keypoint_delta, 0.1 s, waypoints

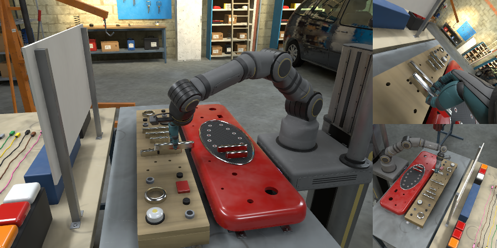R -36 394 733, 0 100 0, -17 0 99, 9, tips 13 29 104, 17 51 105, 3 51 105. Base. Camera 1374, 0 41 91, 100 0 0

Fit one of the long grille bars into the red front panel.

R615496570499500510502500492t501514496i500491497m500495498 B501500500
